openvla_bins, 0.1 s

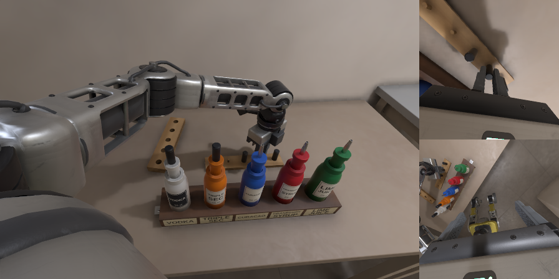R 323 -63 68, 0 71 71, 81 42 -42, 110. L 160 44 637, 0 71 70, 77 -45 45, 16. Base. Head 36 45. Camera 1306, 0 -71 -71

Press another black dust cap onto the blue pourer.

128 128 128 128 128 128 255 127 120 118 128 128 128 0 128 128 128 128 128
